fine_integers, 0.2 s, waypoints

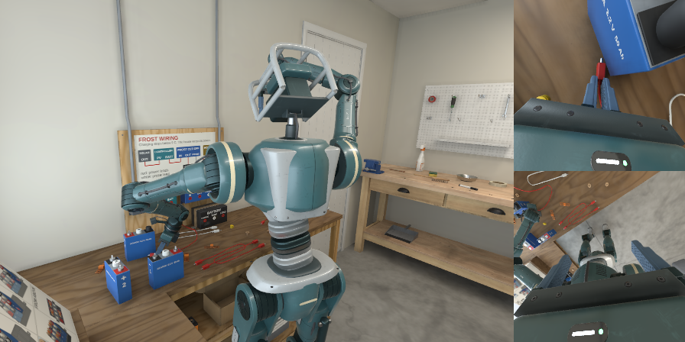R 337 -103 638, 0 0 -100, 0 -100 0, 110. L 474 371 23, 17 44 -88, 93 -37 0, 9. Base. Camera -692 454 654, 88 -42 -22, -42 -91 3
33662,-10296,63848,-31407,1,-6,11000,47388,37130,2312,-23232,-15824,-5765,894,0,0,0

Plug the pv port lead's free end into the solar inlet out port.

33650,-10246,63849,-31410,1,-2,11000,47372,37162,2214,-23251,-15817,-5750,0,-33,-7,3
